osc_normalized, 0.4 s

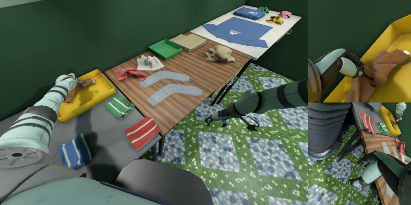R 423 -209 853, 0 -24 -97, 2 97 -24, 53, tips 13 7 104, 18 72 106, 3 72 105. L 554 710 829, 28 27 -92, -66 -65 -39, 3, tips 11 -31 104, 17 -48 106, 3 -45 104. Base. Head 14 49. Camera 121 20 1382, 56 16 -81, 25 -97 -2

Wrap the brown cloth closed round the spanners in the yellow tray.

[0.000, 0.000, 0.000, 0.000, 0.000, 0.000, -0.32, 0.000, 0.000, 0.000, 0.000, 0.000, 0.000, 0.000, 0.000, 0.000, 0.001, 0.004, -0.003, 0.000, 0.000, 0.000, 0.42, -0.004, 0.009, 0.000, 0.000, -0.053, 0.001, 0.009, -0.081, 0.012, 0.000, 0.000, 0.000, 0.000, 0.000]
